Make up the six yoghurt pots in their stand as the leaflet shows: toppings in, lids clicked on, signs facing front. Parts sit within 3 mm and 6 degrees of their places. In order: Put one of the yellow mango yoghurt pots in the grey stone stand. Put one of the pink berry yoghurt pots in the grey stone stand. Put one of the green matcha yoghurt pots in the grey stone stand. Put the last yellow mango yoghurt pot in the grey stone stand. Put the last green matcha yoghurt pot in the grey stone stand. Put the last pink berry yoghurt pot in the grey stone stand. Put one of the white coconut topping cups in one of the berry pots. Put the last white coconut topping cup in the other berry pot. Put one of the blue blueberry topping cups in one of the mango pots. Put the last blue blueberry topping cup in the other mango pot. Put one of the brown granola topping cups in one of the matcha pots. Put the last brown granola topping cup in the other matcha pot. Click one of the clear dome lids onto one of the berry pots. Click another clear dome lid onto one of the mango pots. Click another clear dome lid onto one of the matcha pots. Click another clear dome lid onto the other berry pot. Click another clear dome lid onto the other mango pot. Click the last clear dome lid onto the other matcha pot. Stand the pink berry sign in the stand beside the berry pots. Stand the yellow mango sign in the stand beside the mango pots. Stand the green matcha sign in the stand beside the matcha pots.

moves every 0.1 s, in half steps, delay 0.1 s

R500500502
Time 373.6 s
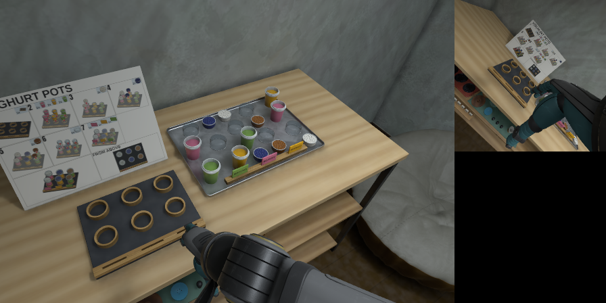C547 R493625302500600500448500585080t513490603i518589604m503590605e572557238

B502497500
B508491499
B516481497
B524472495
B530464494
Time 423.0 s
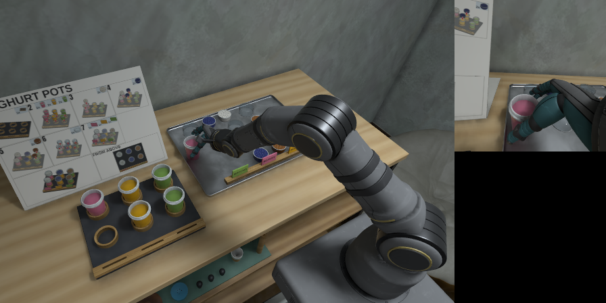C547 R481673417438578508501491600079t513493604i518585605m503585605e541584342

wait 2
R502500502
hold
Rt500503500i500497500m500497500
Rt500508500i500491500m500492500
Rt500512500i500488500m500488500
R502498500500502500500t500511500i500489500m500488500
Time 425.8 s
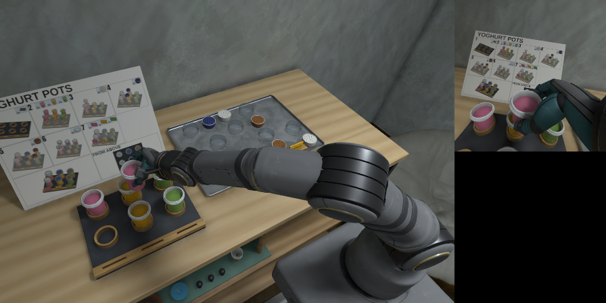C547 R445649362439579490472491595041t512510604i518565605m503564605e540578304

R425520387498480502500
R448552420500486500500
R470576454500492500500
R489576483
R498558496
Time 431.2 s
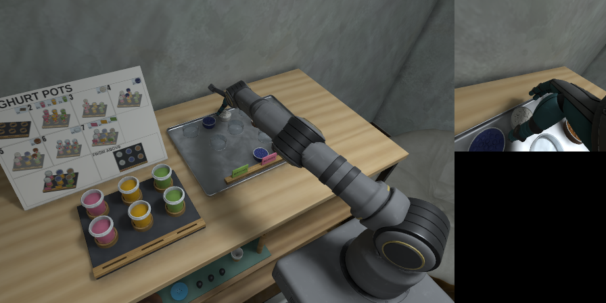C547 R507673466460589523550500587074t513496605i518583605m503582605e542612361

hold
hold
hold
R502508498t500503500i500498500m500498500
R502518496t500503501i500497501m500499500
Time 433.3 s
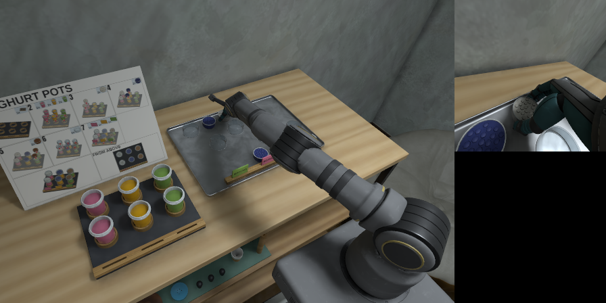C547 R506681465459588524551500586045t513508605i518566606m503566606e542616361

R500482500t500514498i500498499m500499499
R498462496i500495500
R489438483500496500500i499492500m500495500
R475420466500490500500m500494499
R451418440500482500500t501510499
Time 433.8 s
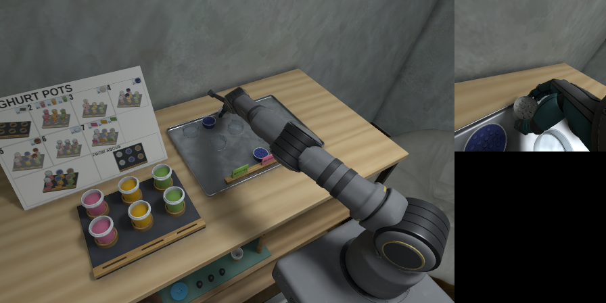C547 R505673464459588524550500586044t513512604i518568606m503568605e540608358

R431432417500474500500t501511499
R416454398498470500500
R411472392498468498500
R409482389500466498500
R409486389500466500500
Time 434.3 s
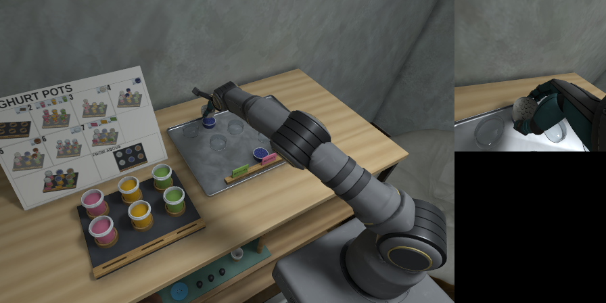C547 R487660442455588514530500595044t513511604i517567606m503567605e536592343

R409486389500466500500
R409486391498466500500
R407486391498466500500
R407486391498466500500
R407486389500466500500
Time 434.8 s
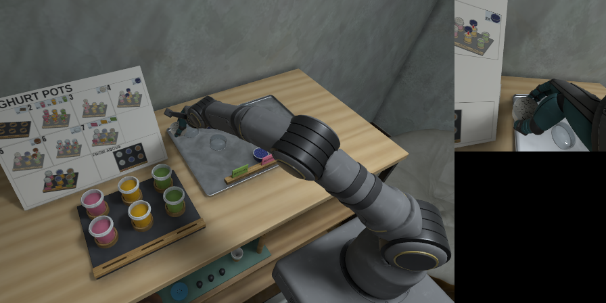C547 R465657416453588502503500600044t513511604i517567606m503567605e535586332

R407486389500466500500
R409484389500466500500
R409486391498466500500
R409486391498466500500
R407486391498466502500
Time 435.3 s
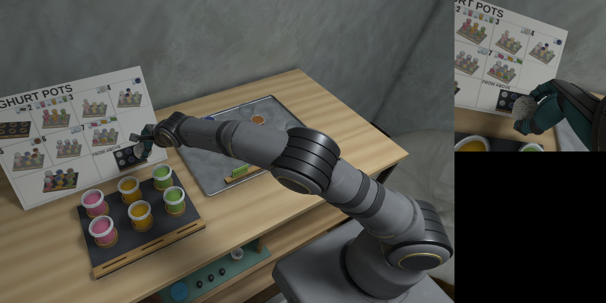C547 R443654389455589489476500597044t513511604i517567606m503567605e533588326

R409488391500466502500
R412490394500468502500
R425502410500472500500
R438516427500476500500
R465528457
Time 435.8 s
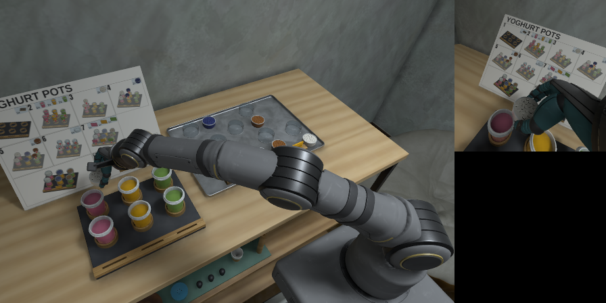C547 R424653366459589479454500589044t513511604i517567606m503567605e529595324

R485532483498494502500
R498524498
hold
hold
hold
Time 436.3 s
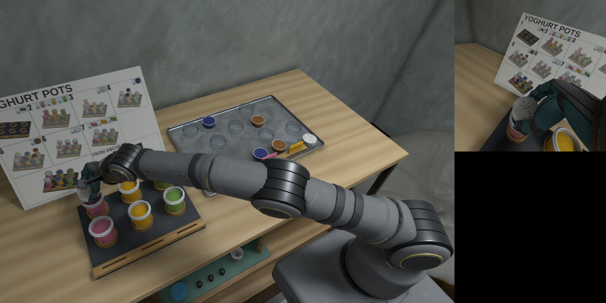C547 R420659360460588476448500586044t513511604i517567606m503567605e526601325

hold
R502508502
R504516502502500498500
R504524504
R502520502
R500512502
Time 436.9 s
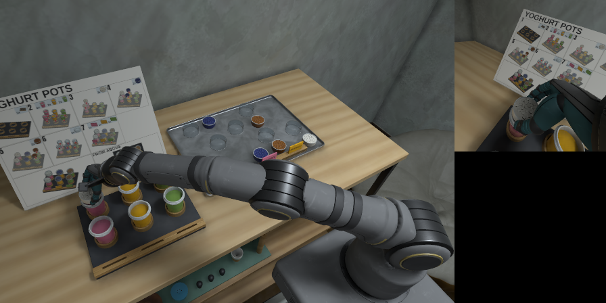C547 R420662361461589476448500586044t513511604i517567606m503567605e526603324

hold
hold
hold
Rt500506500i500497500m500498500
Rt500501500i500499500m500499500
Rt500499500i500501500m500501500
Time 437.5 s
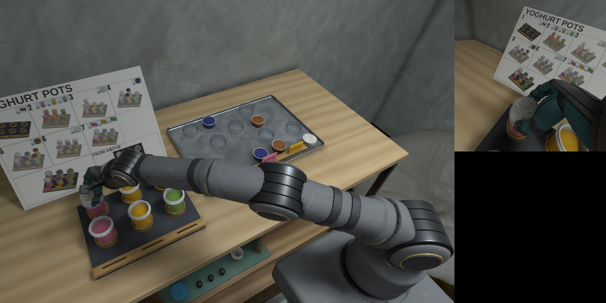C547 R420663361461589476448500586045t513510604i517568606m503567605e526603325

R504498502498502498500t500499500i500502500m500502500
R510486503t500498500i500503500m500503500
R521472510500502498500t500497500i500503500m500503500
R550464524502504498500t500492500i500508500m500508500
R581468540504508494500t500491500i500510499m500510500
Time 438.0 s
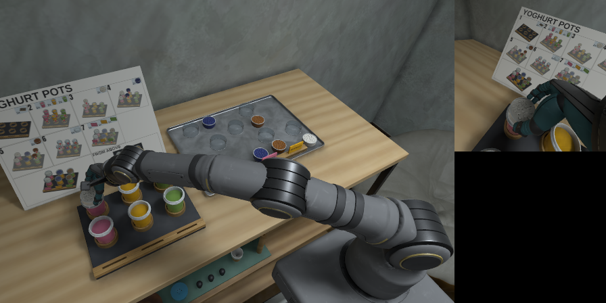C547 R424659363461589477450501587054t513506604i517573606m503572605e527597324

R612482554505510492500
R629496560505512490500
R637504564505512490500i500501500
R639508565505512488500
R640508567505512488500
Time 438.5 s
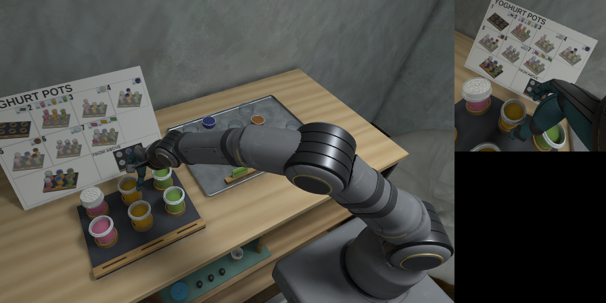C547 R452658376466593484458500591069t513499604i518580605m503580605e539578323

R640510567505514488500
R638510568505514488500
R638510568505514488500
R640508569503512488500
R640510567503512488500
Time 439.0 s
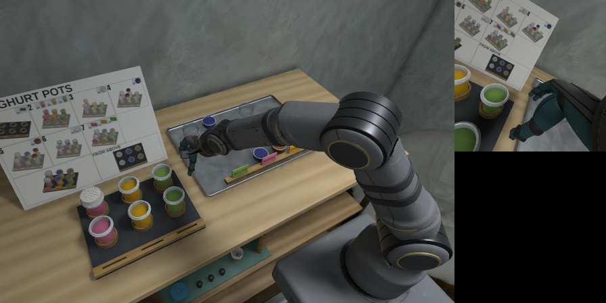C547 R485661392473596491468500595069t513499604i518580605m503580605e551568327

R638510568503512488500
R635510566503514488500
R637510566503514488500
R637510566503512488500
R638510568501512488500
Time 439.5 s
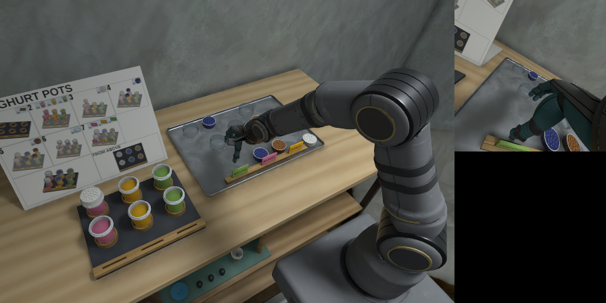C547 R517663407481598496478500597069t513499604i518580605m503580605e563564335

R636510568501512488500
R636510568501514488500
R637510566503514488500
R637510566501514488500
R637510566501512488500
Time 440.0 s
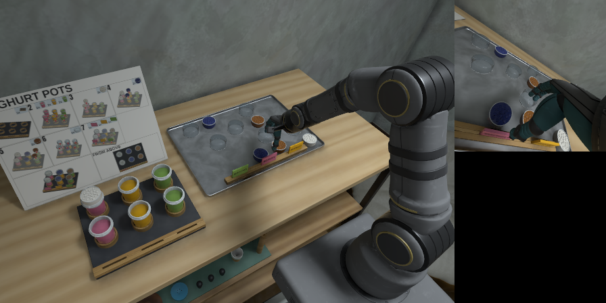C547 R549666422490600499488500599069t513499604i518580605m503580605e575564344

R635510566501512488500
R631514564501512488500
R615522555501512490500
R594532545501510492500
R558538528
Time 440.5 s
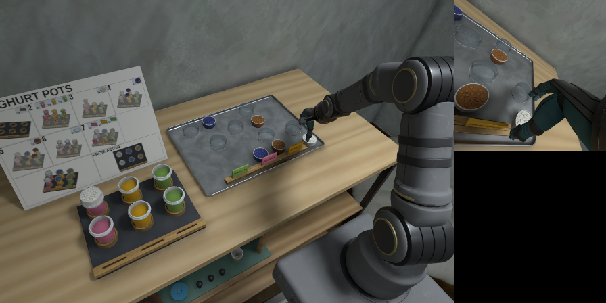C547 R576669435498600499496500600069t513499604i518580605m503580605e584567352

R527538512
R504526504
R498512500
hold
hold
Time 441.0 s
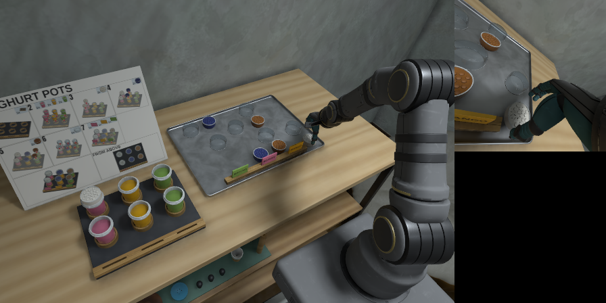C547 R581676438499600500498500600069t513499604i518580605m503580605e586571358

hold
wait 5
R500510496500500498500
R499520492
R499526492
R500524496
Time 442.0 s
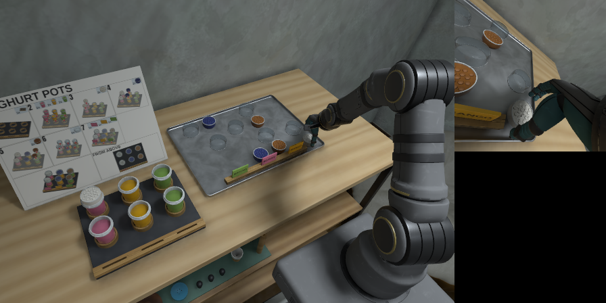C547 R581678437500600500498500600069t513499604i518580605m503580605e585572359

R500516498
hold
hold
Rt500504500i500497500m501497500
R500502502500502500500t500509500i500491500m501491500
Rt500513500i500487500m500488500
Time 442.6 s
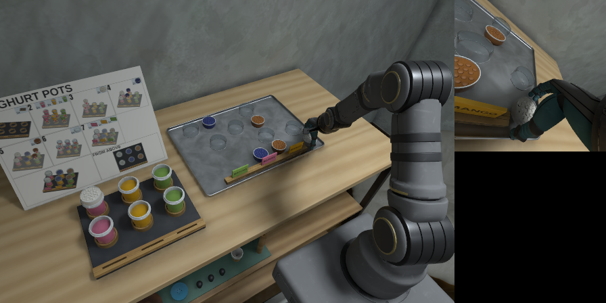C547 R581680436500600500498500600067t513499604i517579605m503578605e585573360

Rt500513500i500488500m500488500
Rt500512500i500488500m500488500
R500498500500502500500t500504500i500495500
Ri500499500m500501500
R500496500500502500500t501510499i500497499m500502499
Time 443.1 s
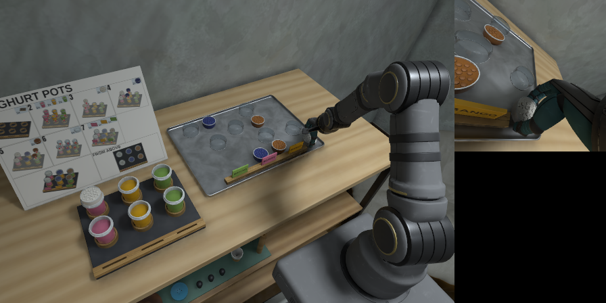C547 R581680436500600500500500600045t513508605i518566606m504565606e584573360

R500482498t501513499i500495499m500501499
R498462498m500498499
R487432493500498500500t500511499i500491499m500495499
R473412484500494500500
R445406466500486500500
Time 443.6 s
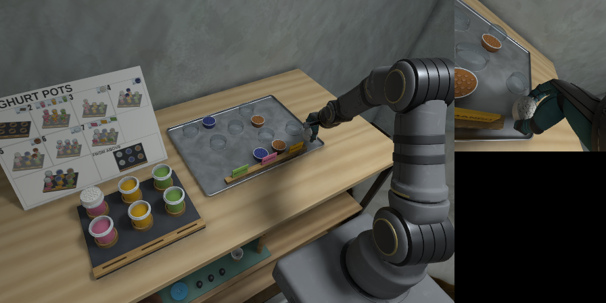C547 R579670435500600500499500600043t513511604i518567605m503567605e584568353

R418414448500478500500t501511499
R394440432500474500500
R382466425498470500500
R374486421498470500500
R373492419498468500500
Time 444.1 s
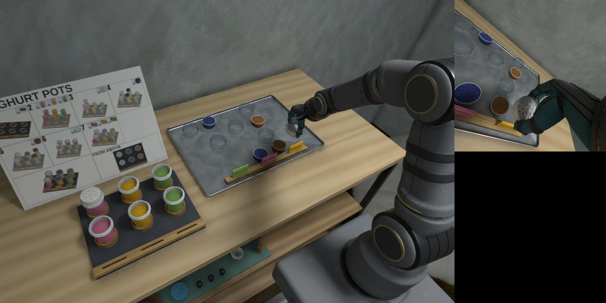C547 R555657420500600500478500598043t513511605i518567605m503567605e579560337

R371494420500468500500
R373494419500468500500
R371494420498470500500
R373494418498470500500
R373494419498470502500
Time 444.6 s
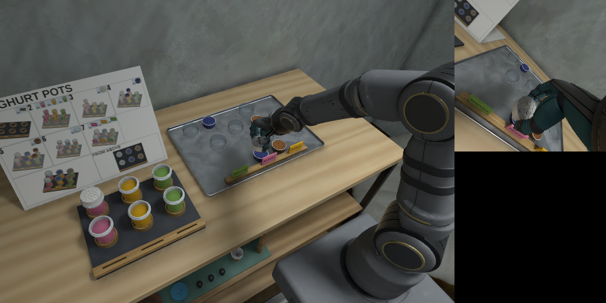C547 R525655401501600500455500589043t513511605i518567605m503567605e573558329

R373494419500468502500
R373496419500468500500
R373494419500468500500
R375494419498468500500
R376494421498468502500
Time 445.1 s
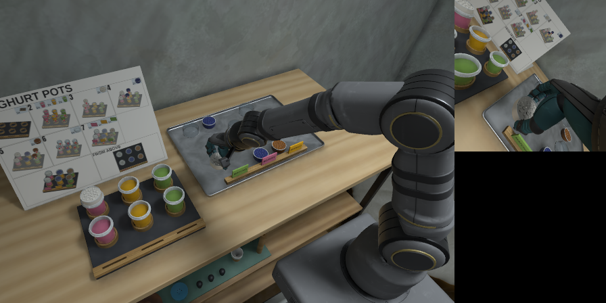C547 R495654382501600500433500575043t513511605i518567605m503567605e564561326

R376494421500470502500
R373494419500470502500
R375492419500468502500
R376492421498468502500
R376494423500468502500
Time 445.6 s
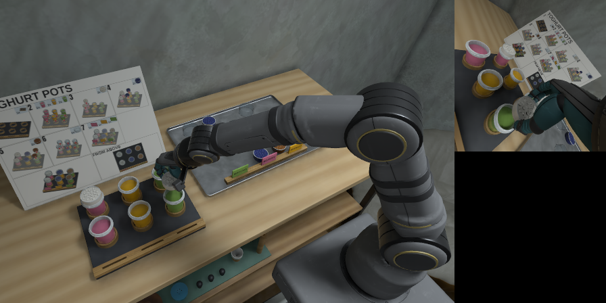C547 R465653363501600500417500555043t513511605i518567605m503567605e552567326

R376494421500470502500
R378494421500470502500
R382496425500470502500
R395508436500474502500
R416520448500478502500
